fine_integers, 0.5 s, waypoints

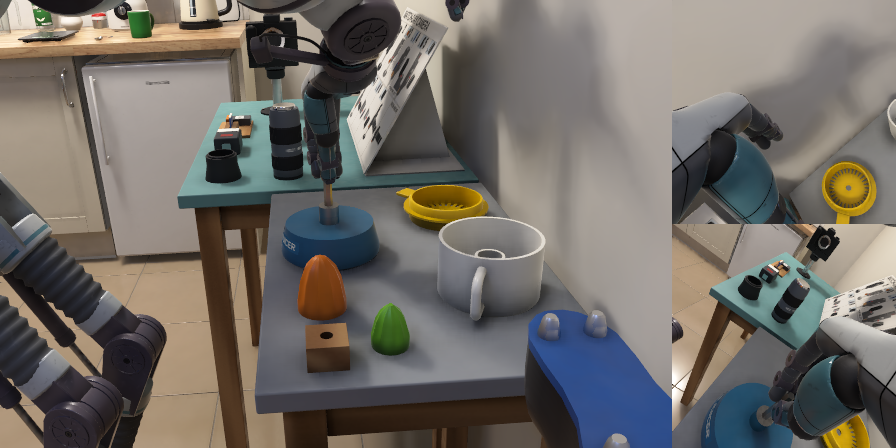R 540 -93 127, -1 6 -100, -27 96 6, 0, tips 22 48 152, 34 67 154, 9 65 154. L 638 87 311, 0 0 -100, -100 0 0, 119, tips 22 14 152, 30 -130 154, 6 -130 154. Camera 678 -904 399, -15 91 -40, 99 14 -4
53981,-9266,12746,4215,-31066,-990,0,2182,4830,15249,3353,6698,15437,926,6496,15427,63791,8723,31127,22212,-22207,-11,11900,2156,1355,15194,2991,-12966,15358,582,-13018,15446

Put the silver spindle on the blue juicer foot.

53976,-9212,12715,4211,-31071,-981,6944,2079,63,15314,3608,12612,14999,1176,11320,15428,63769,8772,31140,22208,-22205,-6,11900,2155,1355,15194,2991,-12966,15358,582,-13018,15446
